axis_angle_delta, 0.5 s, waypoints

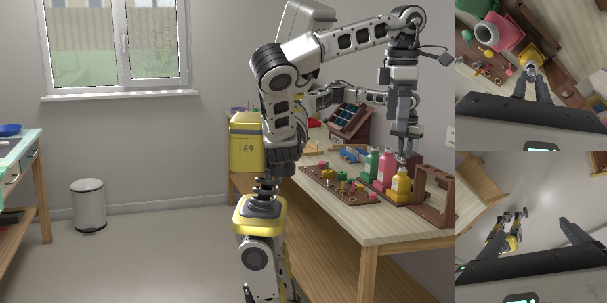R 302 -354 1331, 0 0 -100, 0 -100 0, 110. L 490 360 1045, 0 0 -100, 83 -55 0, 18. Base. Camera 105 -1325 1534, -18 94 -28, 98 18 -1

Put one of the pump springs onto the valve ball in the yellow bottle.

right position: 0.0 0.0 0.0
left position: 0.0 0.0 -2.0; rotation: -0.26 -0.79 0.56 0.2; gripper: 1.6
base: 0.0 0.0 0.0
